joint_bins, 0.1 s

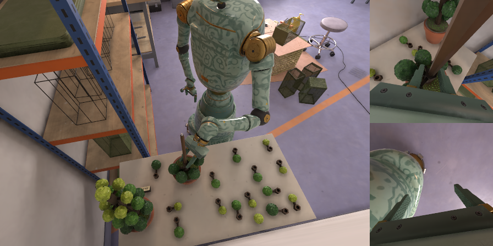R joints 1 25 -82 44 -6 -20 -81, 27 -284 422, 0 1 -100, -1 -100 -1, 110. L joints 22 32 -15 106 40 -79 -133, 577 317 886, 73 3 -68, 3 -100 -1, 35. Torso joints 327. Base. Camera 762 595 1715, -33 -45 -83, -76 65 -5

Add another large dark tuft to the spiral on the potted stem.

128 128 128 128 128 128 128 255 126 131 131 138 134 118 134 82 128 128 128 128
